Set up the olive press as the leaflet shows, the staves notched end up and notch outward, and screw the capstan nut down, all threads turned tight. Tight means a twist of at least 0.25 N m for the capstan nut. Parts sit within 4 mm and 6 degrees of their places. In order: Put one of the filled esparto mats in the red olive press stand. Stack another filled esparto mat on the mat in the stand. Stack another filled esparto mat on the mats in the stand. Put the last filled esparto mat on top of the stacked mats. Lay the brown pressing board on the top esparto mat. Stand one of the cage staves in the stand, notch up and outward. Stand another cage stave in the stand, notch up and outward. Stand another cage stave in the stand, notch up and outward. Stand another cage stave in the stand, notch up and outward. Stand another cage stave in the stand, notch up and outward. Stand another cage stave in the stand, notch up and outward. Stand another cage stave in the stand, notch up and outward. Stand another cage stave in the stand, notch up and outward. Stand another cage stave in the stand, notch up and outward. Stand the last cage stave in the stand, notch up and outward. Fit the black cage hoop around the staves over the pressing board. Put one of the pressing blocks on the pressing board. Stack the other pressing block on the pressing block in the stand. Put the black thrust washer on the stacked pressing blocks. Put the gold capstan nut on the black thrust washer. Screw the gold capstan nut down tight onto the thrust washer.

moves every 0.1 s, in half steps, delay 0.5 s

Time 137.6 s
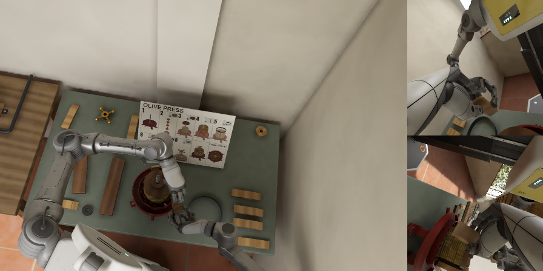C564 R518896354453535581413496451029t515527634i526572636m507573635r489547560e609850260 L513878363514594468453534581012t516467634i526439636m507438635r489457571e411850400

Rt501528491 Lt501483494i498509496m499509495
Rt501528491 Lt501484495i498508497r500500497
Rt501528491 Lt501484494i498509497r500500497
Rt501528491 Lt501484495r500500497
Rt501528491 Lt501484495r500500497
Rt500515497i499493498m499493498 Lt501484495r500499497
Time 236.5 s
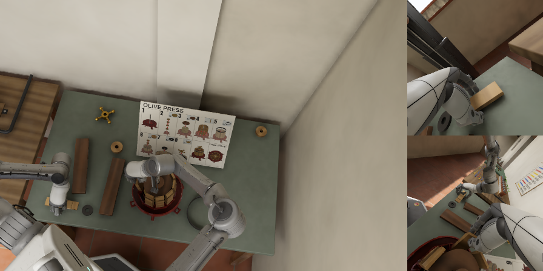C564 R476887383503600501402503518005t516537634i525558636m507559635r488547560e555807323 L391935369501600500512500599048t513481634i525417636m507417635r489457571e319857371

hold
hold
Rt501509498i499494498m500497499 Lt501497500i500504500m500503500
Rt500501500i500499500m500499500 Lt501493500i500507500m500507500
Rt500499500i500501500m500501500 Lt502490500i500510500m500510500
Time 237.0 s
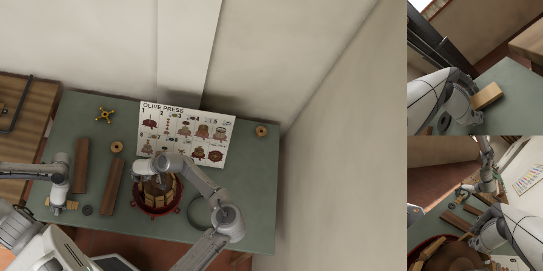C564 R477890385498600499402499518005t516537634i525558636m507559635r488547560e556812322 L390935369501600500512500599048t513481634i525417636m507417635r489457571e319857371

Lt502489500i500511500m500511500
Rt500500499i499501499m500501499 Lt501491500i500506500m500505500
Rt500500499i500501500m500502500 Lt500496499i500503499m500502499
Rt499496500i500506500m500505500 Lt501483495i499508497m499507496r500499497
Rt499492500i500511500m500509500r500498505 Lt503472490i498514495m499513494r500500497
Rt498490500i500514500m500511500r501497507 Lt503469489i498516495m499515494r500500497
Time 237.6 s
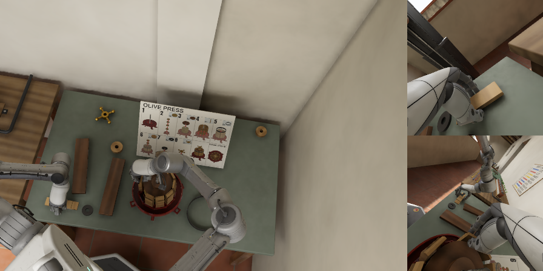C564 R478890385498600499402499518008t516535635i526559636m507560635r488547560e556811322 L390935369501600500512500599033t514474634i525425636m507425635r489457571e319857371

Rt498490499i500513499m500512500r501497507 Lt503468489i498517495m499516494r500500497
Rt498490500i500511500m500511501r500499506 Lt503469489r500500497
Rt499494500m500508500r500499504 Lt503469489r500500497
Rt500498500m500504500r500500503 Lt503469489r500499497
Rt500501500 Lt503469489r500499497
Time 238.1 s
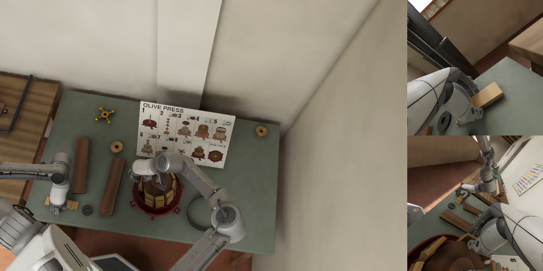C564 R478890385498600499402499518021t515530634i525567636m507567635r489546563e556811322 L390935369501600500512500599029t515472634i525427635m507427635r489456569e319857371

Rr500500501 Lt503469489r500499497
Lt503469489r500499497
Lt503469489
Lt503469489r500499498
R501494498 L499488497t503469489i498517495r500499499
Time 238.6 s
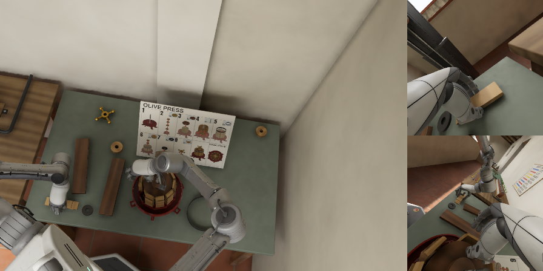C564 R478890385498600499402499518044t514520634i525580636m507581635r489544571e556811322 L390935369501600500512500599029t515472634i526427635m506427635r489456564e319857371

R501486498 L499468497t503469489
R501472496 L501442498t503469489
R501456496 L503416499t503469489e493450514
R489442498498496506500e501490498 L515410503499496490500t502469489
R469432503498488518500 L534418510499492473500t502469489
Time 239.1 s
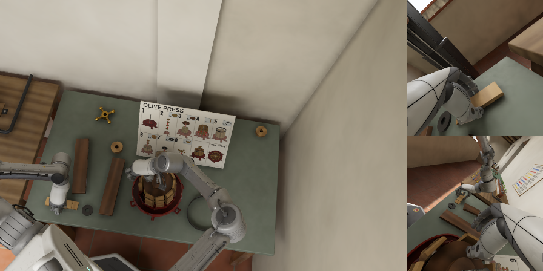C564 R478890385498600499402499518044t514521634i525580636m507581635r489543571e556811322 L390935369501600500512500599029t515472634i526427635m506427635r489454560e319856371

R451432508497480527500 L554432519497488457500t502469489m500515495
R440436511494476534500 L566440524497486447500t502469489
R432442512493472539500 L572444526497484443500t502469489
R427442512494472542500 L573444524497484443500t502469489
R432456508496476536500 L574444525498484441500t502469489
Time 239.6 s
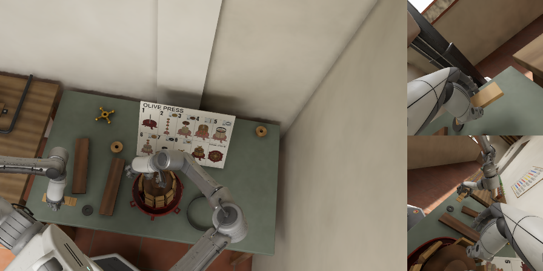C564 R476879385495600498401495516044t514521634i525580636m507581635r489543571e556809322 L393917369506600500510499599029t515472634i526427635m506427635r489454560e315842373

R443480503497482527500 L574446525497484440500t502469489
R461498498498488518500 L576448524497484440500t502469489
R481502497499494509500 L577448525498482441500t502469489
L568454521499484447500t502469489
L552464515499488458500t502469489
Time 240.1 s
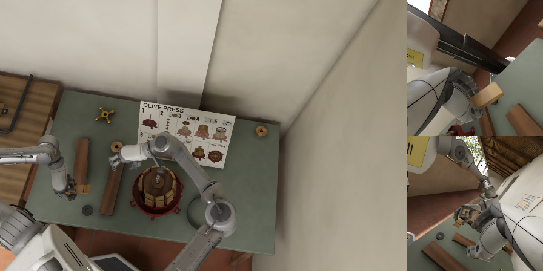C564 R458863388465593489407464494044t514521634i525580636m507581635r489543571e546821330 L413901376551586502496500600029t515472634i526427635m508427635r489454560e311840368

L533478508500492474500t502469489
L515490503501496488500t502469489
Lt502469489
Lt502469489
Lt502469489
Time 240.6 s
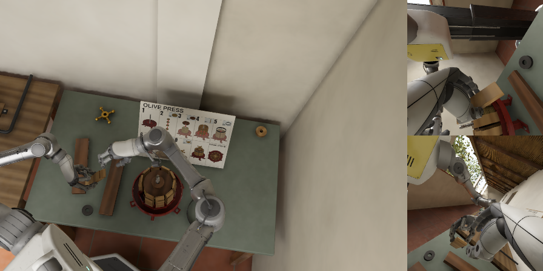C564 R450862388456589484412454488044t514521634i525580636m507581635r489543571e542826333 L433886383585552510484507598029t515472634i526427635m508427635r489454560e313860361

Lt503469489
Lt503469489
L501498496t503469489
Lt503469489
Lt503469489
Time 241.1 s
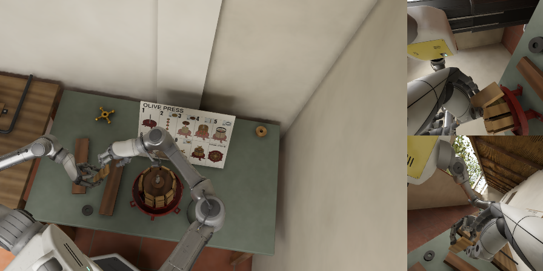C564 R450862388456589484412454488044t514521634i525580636m507581635r489543571e542826333 L436884384589545512482508598029t515472634i526427635m508427635r489454560e314863360

Lt503469489
Lt503469489
R501500496t500502500i500497500m500498500 Lt503469489
R497510493502500501500t501505500i500494500m500495500 Lt503469489
R491520492503502502500i500494500 Lt503469489
R487528491t501504500i500493500m500495500 L502498497t503469489
R487530491t501504500i500493500m500495500 Lt503469489m499516494
R487528491502500501500i500493499m500495500 Lt503469489
R488524492t501504500i500493499m500495500 Lt503469489
R492514494t501504500i500494500m500495500 Lt503468489
Rt501504500m500495500 Lt503468489
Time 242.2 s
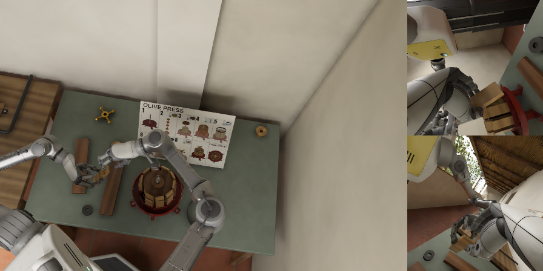C564 R448866388455588486412454488033t514525634i525574636m507576635r489543571e542829332 L436884384589545512482508598029t515472634i526427635m508427635r489454560e314863360

Rt501504500i500496500m500495500 Lt503468489
Rt501504500i500494500m500495500 Lt503469489
Rt501504500i500494500m500495500 Lt503469489
Rt501504500i500494500m500495500 Lt503469489m498515494
Rt501504500i500500499m500495500 L499498497t503469489
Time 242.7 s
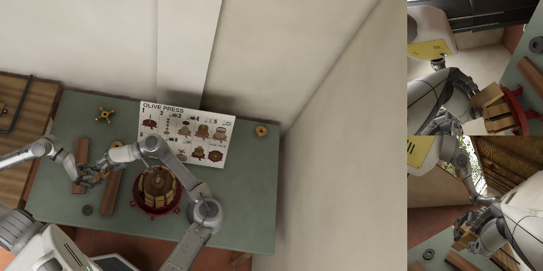C564 R446871387455588486412453488019t515531634i525564636m507568635r489543571e541832332 L436884384589545512482508598029t515472634i526427635m508427635r489454560e314863360

Rt500499500m500495500 Lt503469489
Rt500501500i500499499m500497500 Lt503469489
Rt501507498i499492498m500497498r500500499 Lt503469489
Rt502515496i498490498m499495497r500500497 Lt503469489
Rt502519494i498489497m499493496 Lt503469489
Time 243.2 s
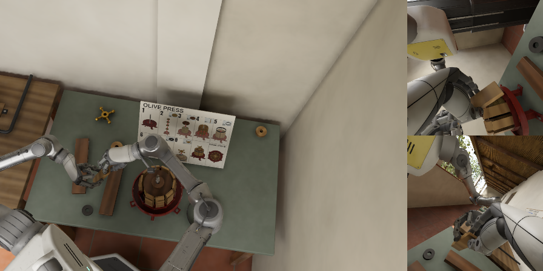C564 R446871387455588486412453488008t516535634i526559636m507560636r489543571e541832332 L436884384589545512482508598029t515472634i526427635m507427635r489454560e314863360

Rt502518494r500500497 Lt503469489
Rt502518494i497489496m500492496r500500497 Lt503469489
Rt502518494i497489496r500500497 Lt502476493i498513497m500512496
Rt502518494r500500497 Lt500492498i499504499m500504499
Rt502518494m499493496r500501497 Lt500501500i500499500m499500500
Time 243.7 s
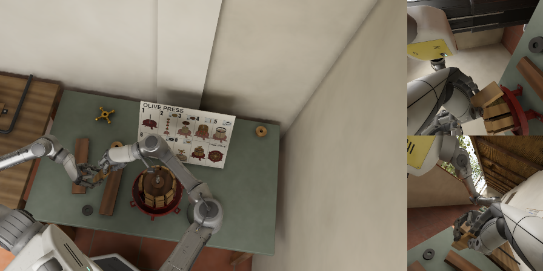C564 R446871387455588486412453488006t516536634i526558636m506558635r489543569e541832332 L436885384588545512482508598029t515472634i526427635m507427635r489454560e314863360

Rt502518494r500501497 Lm499500500
Rt502518494r500501497 Li500499500m500499500
Rt502518494 Lt500500499i500499500
Rt502518494r500501498 Lt500502500i500497500m500497500
Rt502518494 Lt499506500i500494500m500493499r500501503
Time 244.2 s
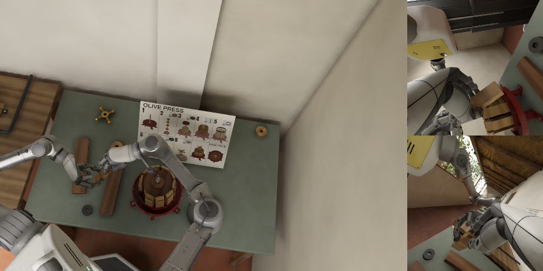C564 R446871387455588486412453488005t516536634i526557636m507558635r489544564e541832332 L436884384589545512482508598032t514474634i526426636m506426636r489454560e314863360

Rt502518494r500502499 Lt499508500i500493500m500492499r500502506
Rt502518494 Lt499505500m500495499r500502508
Rt502518494 Lr500502507
Rt502518494m500493497 Lr500501505
Rt502518494 L498498496t500499500
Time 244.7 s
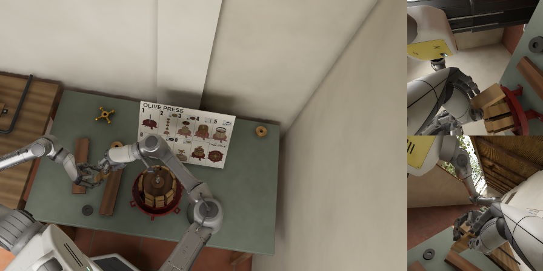C564 R446871387455588486412453488005t516537634i526557636m507558635r489545561e541832332 L436884384589545512482508598038t514477634i526423636m506422636r489454561e314863360

Rt502518494 L489492495r500500502
Rt502518494 L476484493
Rt502518494i497489495 L456476490
R503498492501498498500t502518494 L447472489
R517504478511494488500t502518494 L464480493
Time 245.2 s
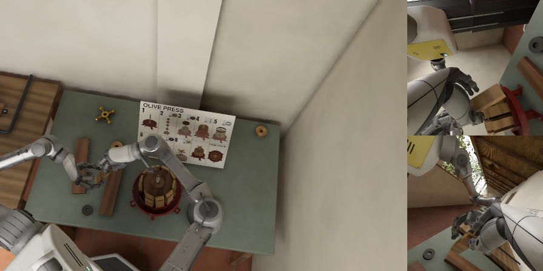C564 R446871387455588486412453488005t516537634i527557636m507559636r489547560e541832332 L435884384589545512482509598048t513482634i526418636m506417635r489457570e314863359

R537510462518488476500t502518494 L488492497
R555516445528482466500t502518494
R566522433533476457500t502518494i496489496
R570522427536474452500
R567522427535476451500
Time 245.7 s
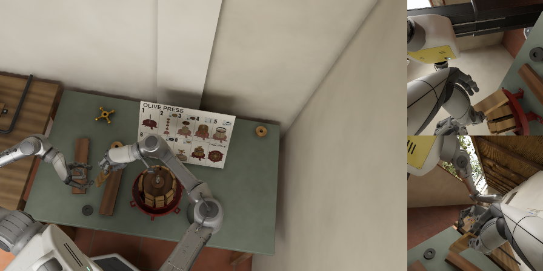C564 R447872385458590488411457485005t516537634i527557636m507559636r489547560e543831332 L426879383589545513482508598047t513481634i526418636m506417635r489457571e308858353

R558520438529478459500
R545516453523482469500
R528508473512490482500 L501498498
hold
hold
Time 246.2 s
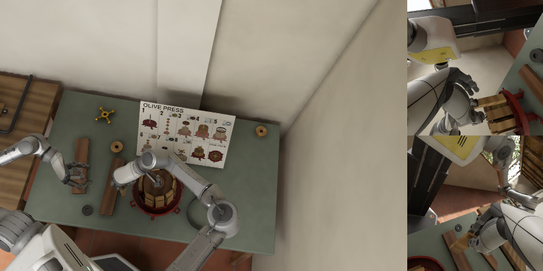C564 R465879370495599513408501460005t516537634i526557636m507559636r489547560e553809324 L426879383589545512482508598047t513481634i526418636m506417635r489457571e308859352

hold
R511502502499506504500
R522508507500512507500
R527510510500512507500
R525510509
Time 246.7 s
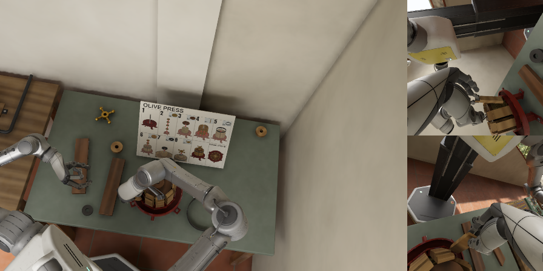C564 R472881364508597523413519454005t516537634i526557636m507559636r489547560e555801322 L426879383589545512482509598047t513481634i526418636m506417635r489457571e308859353

R514510504501502503500
R504510501
R499508497
hold
R498502492
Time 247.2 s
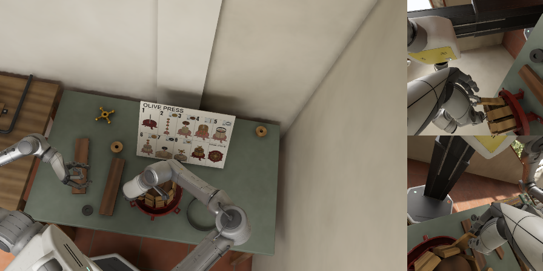C564 R477883367506597522409514460005t516537634i526557636m507559636r489547560e559804318 L426879383589545512482508598047t513481634i526418636m506417635r489457571e308859353

R499500487
R496500485
R496500488
R501500498493500503500
R507500512487500506500
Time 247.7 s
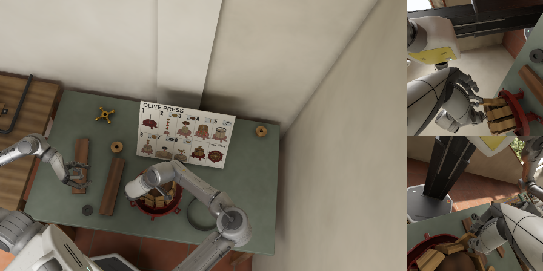C564 R477885367505597522409514460005t516537634i526557636m507559636r489547560e559806318 L426879383589545512482508598047t513481634i526418636m506417635r489457571e308859352

R509502523481500507500
R511504527478500507500
R513508530478500507500
R512512529480502508500
R508516520487502506500
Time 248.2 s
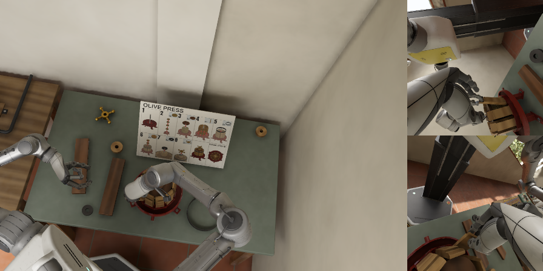C564 R477886366503598518409510460005t516537634i526557636m507559636r489547560e559808319 L426879383589545512482508598047t513481634i526418636m506417635r489457571e308859352

R506516509494500501500
hold
R501500498
hold
hold
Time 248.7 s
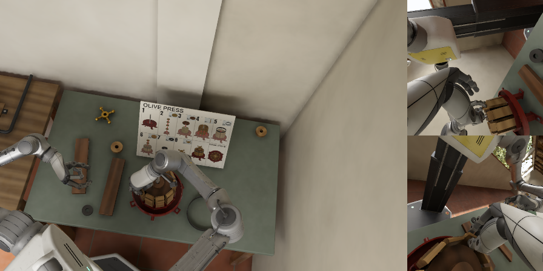C564 R479889373496600500409496460005t516537634i526557636m507559636r489547560e555817323 L426879383589545512482508598047t513481634i526418636m506417635r489457571e308859352

Rt502513496i497491496m499495497
Rt501504499i499497499m500498499
Rt500499500i500501500m500501500
hold
Ri500501500m500501500
Rt500499500i500501500m500501500
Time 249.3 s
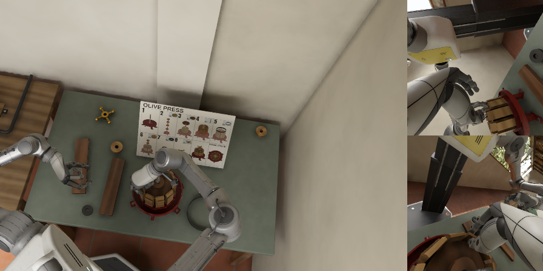C564 R480890374497600499409496459005t516537634i526557636m507559636r489547560e554818324 L426879383589545512482508598047t513481634i526418636m506417635r489457571e308859352

Rt500497500i500503500m500503500
Rt499494500i500508500m500508500r500499503
Rt499492499i500514500m500511499r500499506
Rt499491500i500514500m500512500
Rt498490500i500512499m499511500r500499506
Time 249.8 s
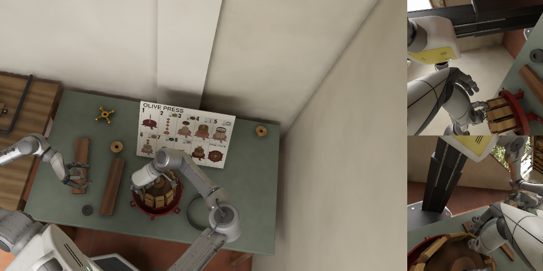C564 R480890374497600499409497459009t516535634i526559636m507561636r489547560e554818324 L426879383589545512482508598047t513481634i526418636m506417635r489457571e308859352

Rt499491500i500509499m499509500r500498505
Rt499495500r500498504
Rt500499500m500503500
Rt500501500r500500501
Rt500502500r500500501
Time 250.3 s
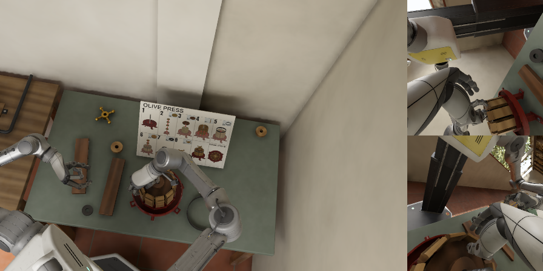C564 R480890374497600499409497459035t514524634i526575636m507575636r489545567e554818324 L426879383589545512482508598047t513481634i526418636m506417635r489457571e308859352

hold
R499490497
R499476497
R501452496
R501430496
R499410497
R501400498
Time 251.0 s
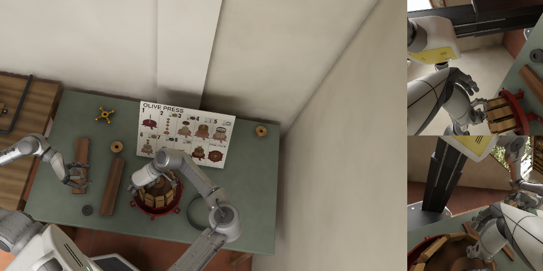C564 R480889374497600499409497459044t514521634i526581635m507581635r489544571e554818324 L426879383589545512482508598047t513481634i526418636m506417635r489457571e308859352

R501412498
R499436497
R501466496
hold
hold
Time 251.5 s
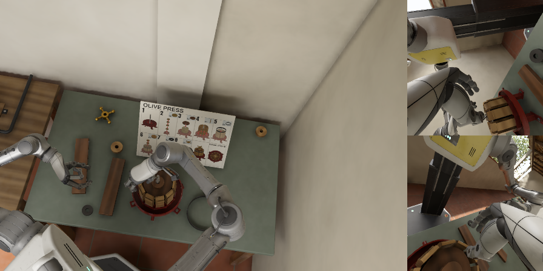C564 R480868374497600500409497459044t514521634i526581635m507581635r489544571e555806322 L426879383589545512482508598047t513481634i526418636m506417635r489457571e308859352

hold
hold
B500499499
B503491493
B508478482
B512469475
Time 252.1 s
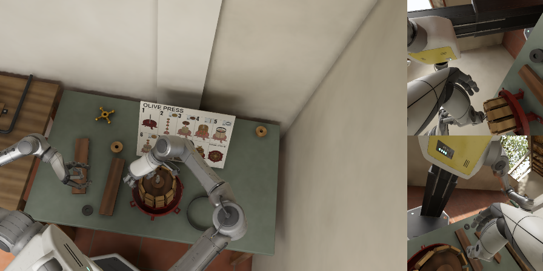C564 R480862374497600499409497459044t514521634i526581635m507581635r489544571e555802322 L426879383589545512482508598047t513481634i526418636m506417635r489457571e308859352

B511471476
B507482485
hold
hold
hold
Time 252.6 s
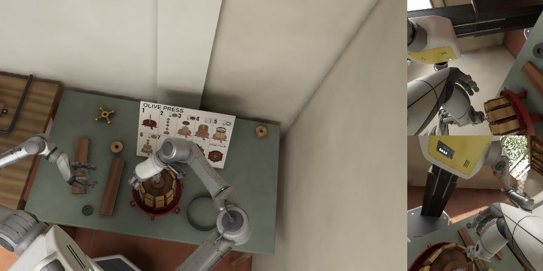C564 R496862368497600499407497464044t514521634i526581635m507581635r489544571e566802313 L442879380589545508487508599047t513481634i526418636m506417635r489457571e320859356

hold
hold
hold
hold
hold
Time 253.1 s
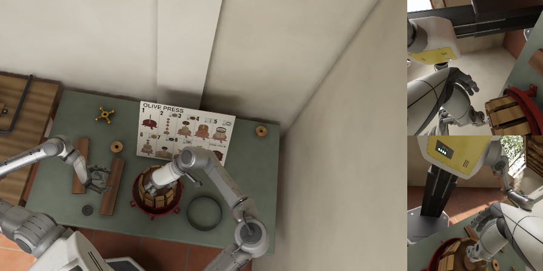C564 R498861367497600499406497466044t514521634i526581635m507581635r489544571e571801309 L445879379589544506489509599047t513481634i526418636m506417635r489457571e327859357

hold
R517512499497510501500 L522498486506508502500t500501500i500499500m500499500
R542528502496524502500t499496500i500504500m500504500 L548496472513516506500t499504500i500495500m500496500
R569548505495538504500t499493500i500508500m500508500 L574496458519524508500t499506500i500494500m500494500
R584560508493546503500t499493500 L590496447525530509500e577500597
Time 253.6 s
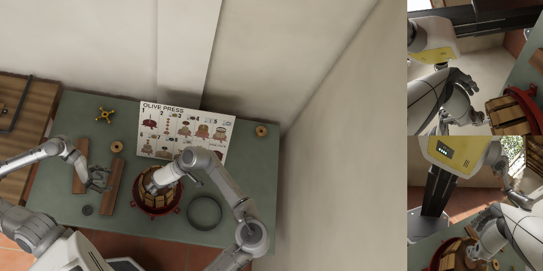C564 R500862366497600499406497466044t514521634i526581635m507581635r489544571e571802309 L447879379589545506489508599047t513481634i526418636m506417635r489457571e327859357

R588564508491550503500 L598496443528534509500e600506607
R585564509491552503500 L596494441528534509500e623518603
R585566509492552502500 L596494441527534510500
R585564509492552502500 L597496440528536512500
R588564508492554502500 L599500441531540511500
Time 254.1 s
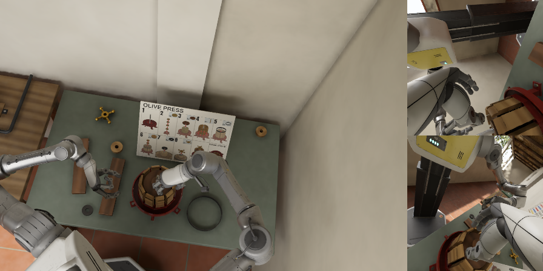C564 R512871368494600496401494491056t513515634i526587635m507587635r489544571e578808302 L461880371587549497506495600058t513486634i526412636m506412635r489457571e338859373

R588566508492552502500 L601504445534542513500
R588564508492552502500 L600506446539546514500
R588564508492552502500 L599510448541548515500
R588564508492554502500 L596516453541550515500
R585566509492554502500 L589520456543552514500
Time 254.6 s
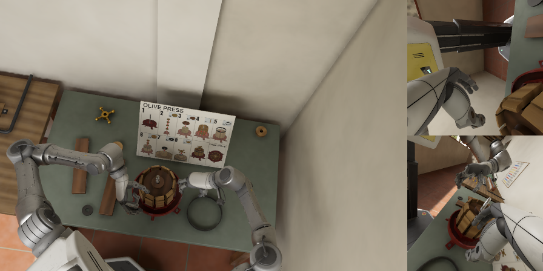C564 R535889371488599490408493539059t512514634i526588635m507589635r489544571e586818290 L487880356579559483540472588059t512487634i526412636m506411635r489457571e378864397

R585566509493552500500 L579526464545554515500
R578564509493550500500 L569530472545554515500e651434468
R551562503496538499500 L557534480542552516500e631406469
R521558497498522499500 L545540489542552516500e615400464
R502536497499510497500 L533546500543554514500e602410455
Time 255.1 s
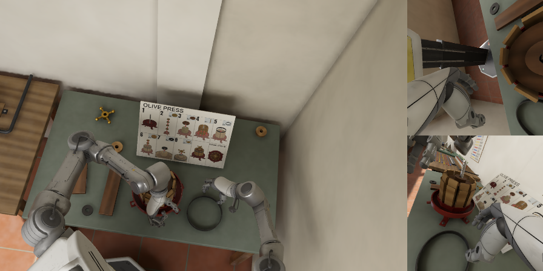C564 R559907374480597488438496578059t512514634i526588635m507589635r489544571e589828282 L513885343559577476577455546059t512487634i526412636m506411635r489457571e431857403

L523550505543554514500e590422447
R494498501 L512554515543554514500e578440444
L501558520543554514500e568454442
R496498499500500500500 L492564526543554514500e558474442
L488568528541550515500e548494446
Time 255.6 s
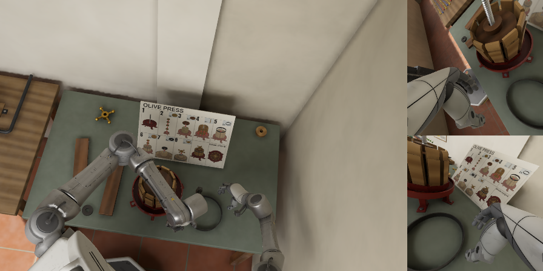C564 R571923375476596490463500593059t512514634i526588635m507589635r489544571e589836280 L528898340534593488591464478059t512487634i526412636m506411635r489457571e466834393

L495570526529538510500e533522457
L502564518518524505500e516540472
L502540511508512503500e508528484
Le499516497
L495502497
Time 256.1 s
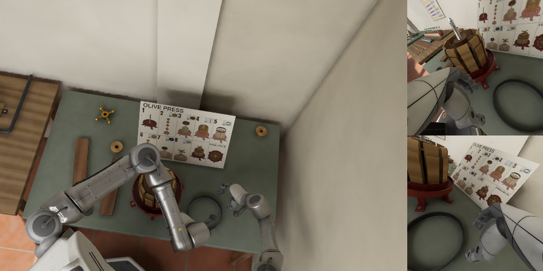C564 R571923375476597490463500593059t512514634i526588635m507589635r489544571e589837280 L528913347521597511573492432059t512487634i526412636m506411635r489457571e484823378

hold
hold
hold
R497498501 L494500501
hold
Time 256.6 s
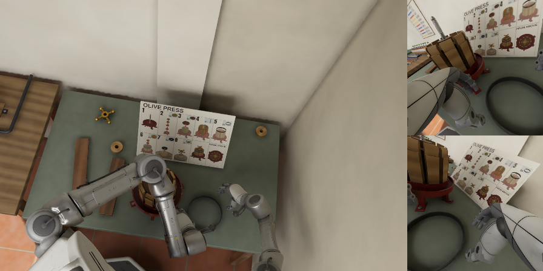C564 R571923375476597490463500593059t512514634i526588635m507589635r489544571e589836281 L529922350519597517564500423059t512487634i526412636m506411635r489457571e486828374

hold
R496496499
hold
hold
R495516497 L500516500
R493534496 L503534502
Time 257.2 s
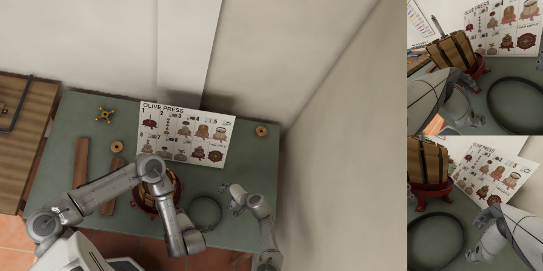C564 R571923375476597490463500593059t512514634i526588635m507589635r489544571e588836281 L529923350520597517565500424059t512487634i526412636m506411635r489457571e486829374

R493542496 L503542502
R494540498 L502542501
R494536498 L499536502
R492528497 L501526503
R490514493 L505514503
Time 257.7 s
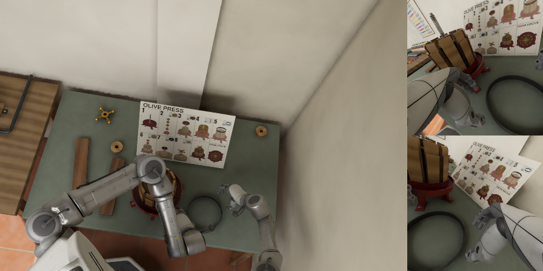C564 R570926374476597490463500593059t512514634i526588635m507589635r489544571e588839281 L529926350519597517565500424059t512487634i526412636m506411635r489457571e486831373

R488502492 L507504504
R485502490 L510500507
R484502492 L512500508m501500501
R486500493 L507500507
R487500494 L506500506
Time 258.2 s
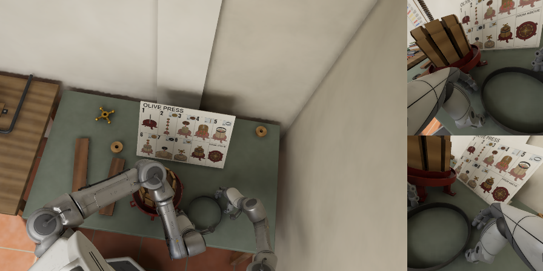C564 R569935374476597491463500593059t512514634i526588635m507588635r489544571e586845281 L531935351519597517565500424059t512487634i526412636m506411635r489457571e487837371

hold
Rm500501501 Lt500499500
Lm500499501
Lt500498500
R491500496i501498500
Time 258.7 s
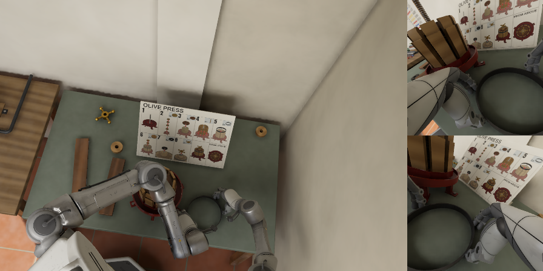C564 R567935373476597491464500593060t512513634i525590635m507588635r489544571e587845280 L533935352519597517565501424060t512488634i525411636m507412635r489457571e487837370

R491492496i501497500m501501500 L502492504i501502499
R491480496t500502499 L502478504t500498500m500499501
R492454497 L502452504t500497500
R491432496 L502430504i502503500m500501500
R491420496i501496501m499500500 L501418503
R491416496t500503500 L501414503
R491414496 L502414504i501504501
R491416496i502495500 L502414504t501496500e500438507
